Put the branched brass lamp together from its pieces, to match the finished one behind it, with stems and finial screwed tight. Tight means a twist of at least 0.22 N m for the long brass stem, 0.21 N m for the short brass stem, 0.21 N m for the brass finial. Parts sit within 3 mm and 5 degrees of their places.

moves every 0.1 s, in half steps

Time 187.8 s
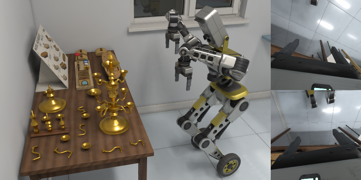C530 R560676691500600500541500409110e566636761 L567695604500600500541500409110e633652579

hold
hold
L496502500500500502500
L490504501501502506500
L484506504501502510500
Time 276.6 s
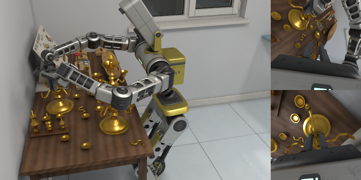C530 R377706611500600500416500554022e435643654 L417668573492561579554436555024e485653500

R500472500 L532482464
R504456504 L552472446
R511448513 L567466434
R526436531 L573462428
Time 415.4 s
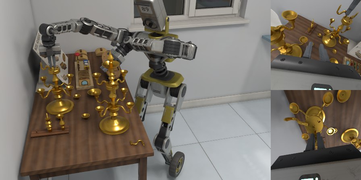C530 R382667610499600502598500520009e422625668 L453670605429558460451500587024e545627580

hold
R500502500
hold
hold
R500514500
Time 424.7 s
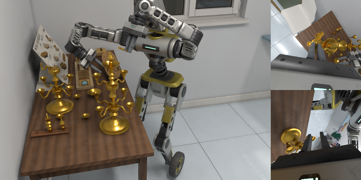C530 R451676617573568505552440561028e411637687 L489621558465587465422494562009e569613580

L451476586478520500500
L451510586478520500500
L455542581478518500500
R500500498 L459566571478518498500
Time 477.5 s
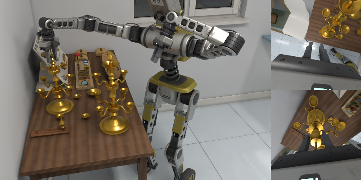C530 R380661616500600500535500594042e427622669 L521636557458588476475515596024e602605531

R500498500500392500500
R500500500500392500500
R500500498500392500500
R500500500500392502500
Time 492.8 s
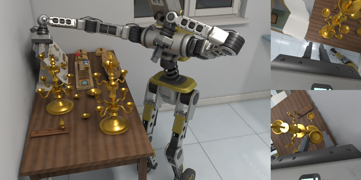C530 R361661627497586450401502511044e428629681 L521636557458588476475515596024e602605531

R496506466500500496500e497490470
R498508482
R499510494498500500500
R500516500
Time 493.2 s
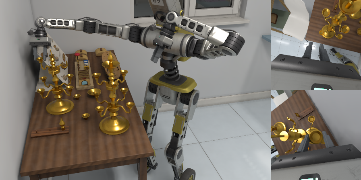C530 R361663622498586449401504510044e428628677 L521636557458588476475515596024e602605531

R500518502
R500514500
hold
hold
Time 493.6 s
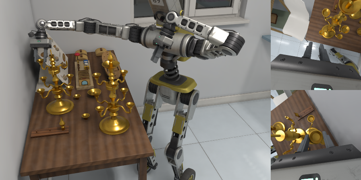C530 R361665622498586449401504510044e428629678 L521636557458588476475515596024e602605531

R500502500502500500519
hold
hold
hold
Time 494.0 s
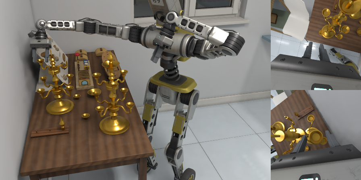C530 R361665622498586449401504511063e428629678 L521636557458588476475515596024e602605531

R500494502
R501482506
R500464504
R502450498502502498500
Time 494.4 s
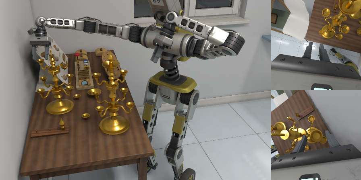C530 R361660623498586449401504511063e428628677 L521636557458588476475515596024e602605531

R506438479504504496500
R513426454505506493500
R521426431503508494500
R529438416499508494500
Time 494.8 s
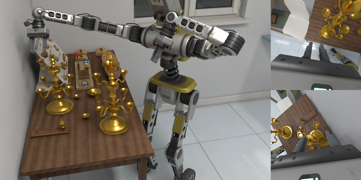C530 R364645612499587451402508516063e428620666 L521636557458588476475515596024e602605531

R538460409497508494500
R548482406497510494500
R557504411499510494500
R564524419499510492500
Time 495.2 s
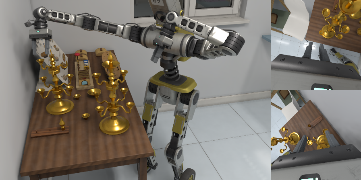C530 R375642593500587451403512523063e428619662 L521636557458588476475515596024e602605531

R568542426501510492500e497514512
R569554434505510491500e496512502
R570562444511510491500e497508490
R569570450517510490500
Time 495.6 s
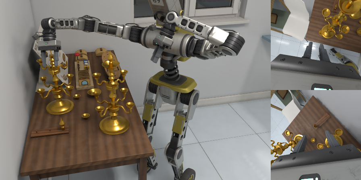C530 R390655579502590456406517531063e427621663 L521636557458588476475515596024e602605531

R568574458523510489500
R569578464527510489500
R567582472531512489500
R566586481535512488500
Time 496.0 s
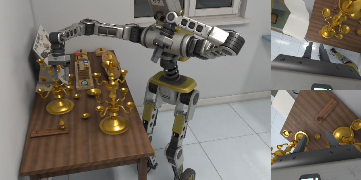C530 R405672572506597476411516542063e427623654 L521636557458588476475515596024e602605531

R563590489539510490500
R560592497539510492500
R555594508537510492500
R551596521536510494500e511524457
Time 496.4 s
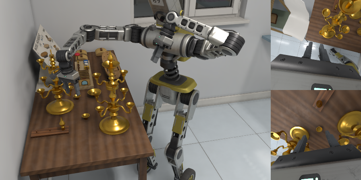C530 R417692572512599504415508553063e429628641 L521636557458588476475515596024e602605531

R544596533532510495500
R537594542526508495500
R527592545518506498500
R521588544510504499500
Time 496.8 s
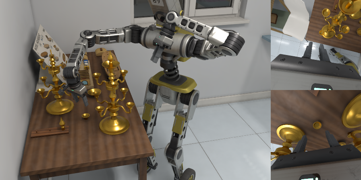C530 R425712581515597520419500558063e430635637 L521636557458588476475515596024e602605531

R514576537
R507562527
R504544516500500500500
R503528508
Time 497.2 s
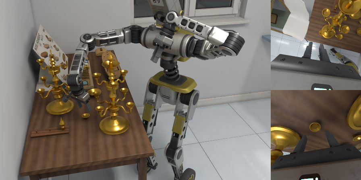C530 R426724586515597521419500559063e429641640 L521636557458588476475515596024e602605531

R502514502
R500506500
hold
R500500500
hold
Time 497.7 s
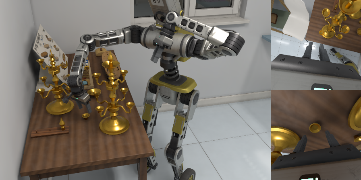C530 R427726587515597521419500559063e429642640 L521636557458588476475515596024e602605531

hold
hold
R498512498500500500497
R498526496
R500540498
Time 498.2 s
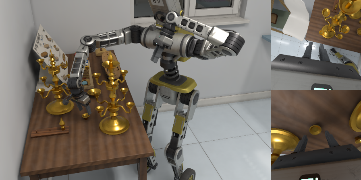C530 R426729586515597521419500559060e430643639 L521636557458588476475515596024e602605531

R500544498
R500540500
R502530502
R500516502
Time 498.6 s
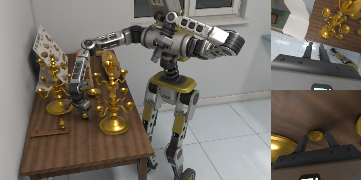C530 R426737586515597521419500559060e431648636 L521636557458588476475515596024e602605531

hold
hold
hold
R500500500500500500460
R500500500500500500460
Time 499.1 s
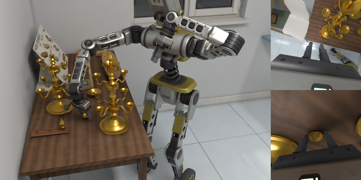C530 R426737586515597521419500559045e431648636 L521636557458588476475515596024e602605531

R500500500500500500460
R500500500500500500490
R500500500500500500490
R500500500500500500490
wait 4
R500488498
R498474496
R493460493500496500500
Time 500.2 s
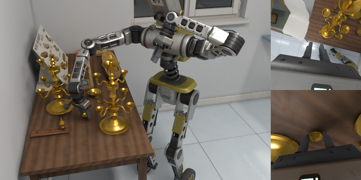C530 R426736586515597521419500558044e431647637 L521636557458588476475515596024e602605531

R485448490500492500500
R470432483498482500500
R457420479496472502500
R453412477498464502500
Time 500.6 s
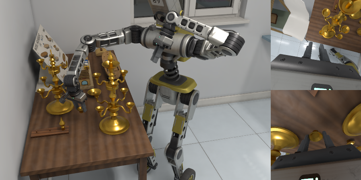C530 R420721583512597521412500547044e430641636 L521636557458588476475515596024e602605531

R454408481498462504500e504456483
R460406486498460504500e503452492
R467404494500458504500e504450500
R474402501500456502500
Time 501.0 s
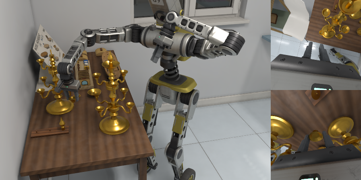C530 R411701580503597522402498519044e431631634 L521636557458588476475515596024e602605531

R479400506500454502500
R479400514502454500500
R476402519502456500500
R471406525502456500500
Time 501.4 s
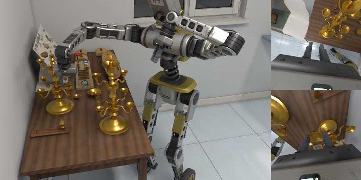C530 R407679582494597522401498485044e431621639 L521636557458588476475515596024e602605531

R463410530502456500500
R450420538502458498500
R440434543502460498500
R433452546504464500500
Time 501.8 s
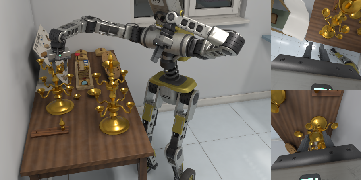C530 R396662590489597520411499455044e431615645 L521636557458588476475515596024e602605531

R432468544504470500500
R442488537502476502500
R455502529502482502500
R472510517502488502500
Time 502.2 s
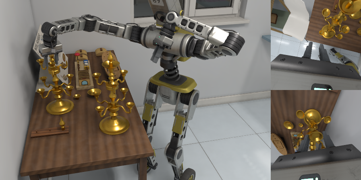C530 R384658598485597520420500439044e430615648 L521636557458588476475515596024e602605531

R489512505502494500500
R498508500
hold
R500500500
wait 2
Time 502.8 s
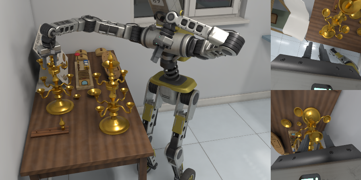C530 R382660599484597520422500437044e430616648 L521636557458588476475515596024e602605531

R507506489504500502500
R510510481506500503500
R508512483506498503500
R503512494
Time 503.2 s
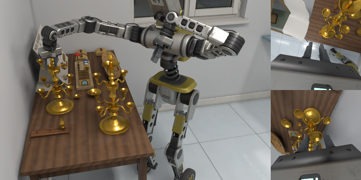C530 R384662596483596524422501437044e431617644 L521636557458588476475515596024e602605531

R500516500500500500500
R500520500
R500514500
hold
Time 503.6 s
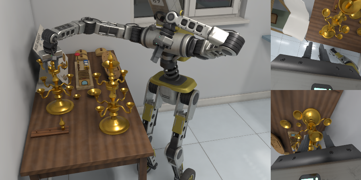C530 R384665596482596524422501437044e430618645 L521636557458588476475515596024e602605531

hold
hold
R500502500500500500519
hold
hold
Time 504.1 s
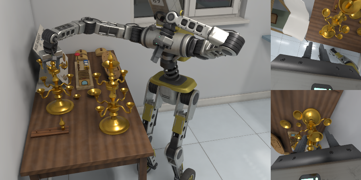C530 R384665596482596524422501437063e430618645 L521636557458588476475515596024e602605531

hold
R500492500
R502480498
R506466497
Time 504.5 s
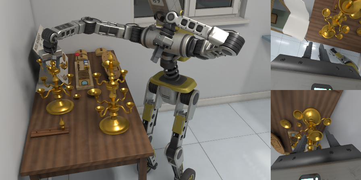C530 R384664596482596524422501437063e431617645 L521636557458588476475515596024e602605531

R510454497
R529454509502500502500e504470514
R555464526504498502500
R573490544504498500500
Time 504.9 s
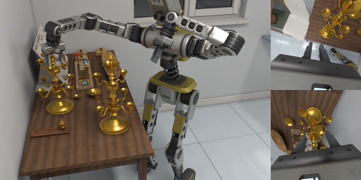C530 R390655598481595525423502436063e431612649 L521636557458588476475515596024e602605531

R576522550502498498500
R570548553504498496500
R564560553504498496500
R558568552504498496500
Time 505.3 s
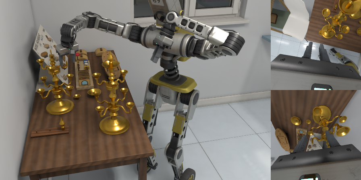C530 R404661608482595526424503435063e429616665 L521636557458588476475515596024e602605531

R552574553506496499500
R544580552508496503500
R534584551511498507500e500526532
R523586548511498513500e500520520
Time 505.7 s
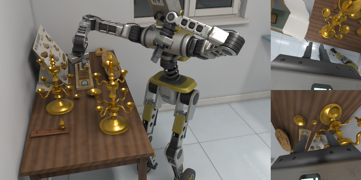C530 R415679620479593531426505433063e428623675 L521636557458588476475515596024e602605531

R515586547514496517500e498526514
R509588547516496518500e496526498
R501590546516496520500
R491588543517496522500
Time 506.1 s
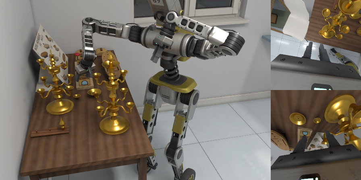C530 R417698630465584541427503432063e427628675 L521636557458588476475515596024e602605531

R482588540514498521500e494544483
R468580536512498517500e495548490
R453568531509498511500e498542500 Le498498500
R450552524505498506500e500528502
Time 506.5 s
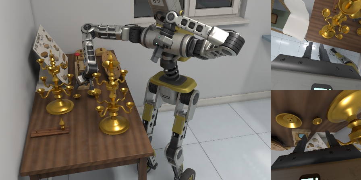C530 R410716638454575548428500431063e426637673 L521636557458588476475515596024e602605531

R458544517e503526508
R471532509e502524504
R485522508
R494512503
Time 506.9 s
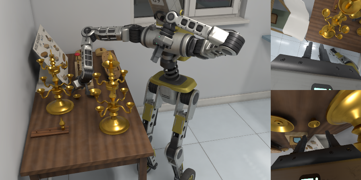C530 R403723641454574548428500430063e427641674 L521636557458588476475515596024e602604531

R500504500
hold
hold
R500500502
hold
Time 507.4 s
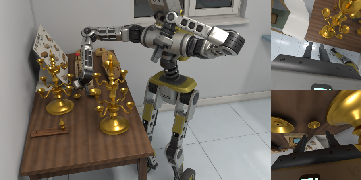C530 R403724641453575548428500430063e427641674 L521636557458588476475515596024e602604531

R500500500
R500508500500500500497
R498522502
R496538504
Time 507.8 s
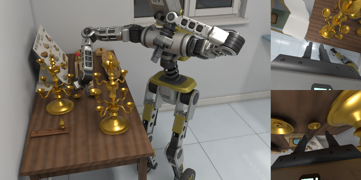C530 R403726641454575548428500430060e427642673 L521636557458588476475515596024e602604531

R495548507
R493548507
R493538509
R495524507
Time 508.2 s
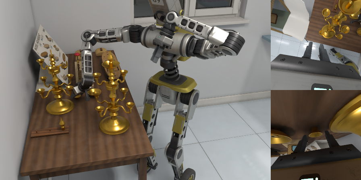C530 R402735643454574548428500430060e427646670 L521636557458588476475515596024e602604531

hold
R500502500
hold
hold
R500500500500500500460
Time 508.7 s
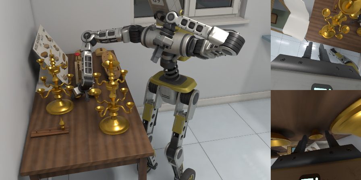C530 R401737643453575548428500430060e427646670 L521636557458588476475515596024e602604531

R500500500500500500460
R500500500500500500460
R500500500500500500490
R500500500500500500490
R500500500500500500490
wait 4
R502488498
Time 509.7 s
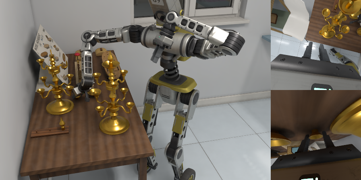C530 R401736643453575548428500430044e427646670 L521636557458588476475515596024e602604531

R507474493
R515460492
R524448497
R543434511499498494500
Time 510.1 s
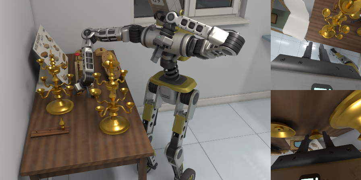C530 R405729642453575547428500430044e427643673 L521636557458588476475515596024e602604531

R563426521498496486500
R575422524495494476500
R576424516495494470500
R561424483494494464500
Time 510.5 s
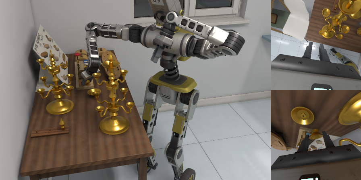C530 R421710646466584542433510427044e430638688 L521636557458588476475515596024e602604531

R539422449494494462500
R518426424492492463500
R500434411492492467500e484470443
R488438407493492475500e483466433
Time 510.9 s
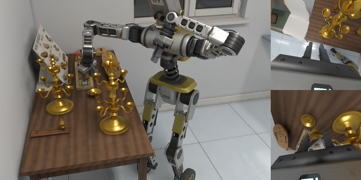C530 R424695630487592536441522422044e429633683 L521636557458588476475515596024e602605531

R478438406494492485500e486468427
R472440409495492494500e490472427
R464440413497492506500e495470422
R455434420500492518500
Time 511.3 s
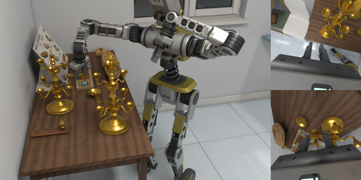C530 R417682610486593533446521418044e426627666 L521636557458588476475515596024e602605531

R448428431501494526500e508454431
R440422462501494532500e512448462
R434420501504494538500e514446496
R439430547504494540500e511460541
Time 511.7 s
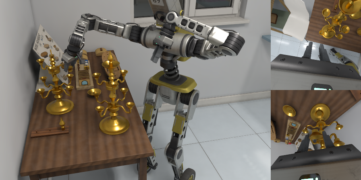C530 R404665605462586534446509416044e429616658 L521636557458588476475515596024e602605531

R448446578504496538500e506482576
R460464593503496530500
R470478590504496522500
R480490575504498514500
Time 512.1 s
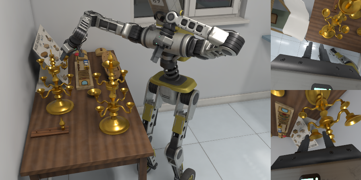C530 R396658624445576534448500415044e430616676 L521636557458588476475515596024e602605531

R488500558503498508500
R492506537
R496508519
R499506506
